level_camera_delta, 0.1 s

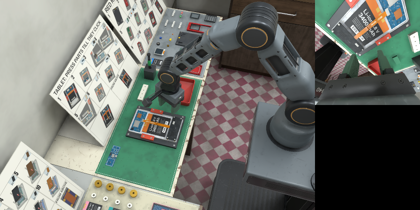R 32 1028 777, 0 100 0, -74 0 67, 49. Base. Camera 1121, -1 80 60, 100 1 0

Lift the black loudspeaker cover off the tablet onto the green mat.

R515521460500463500500 B500500500
